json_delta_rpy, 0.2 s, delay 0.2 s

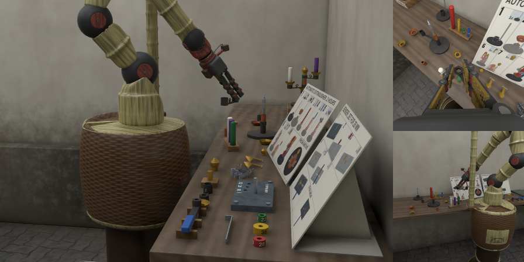R 268 298 223, 37 53 -76, 82 -57 0, 23. Camera 945 -1457 499, -42 88 -22, 90 43 -1

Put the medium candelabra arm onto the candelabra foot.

{"arm": {"position": {"x": -2.5, "y": 48.1, "z": -0.2}, "rotation": {"roll": -0.2, "pitch": -0.4, "yaw": -5.7}, "grip": 0.00}}
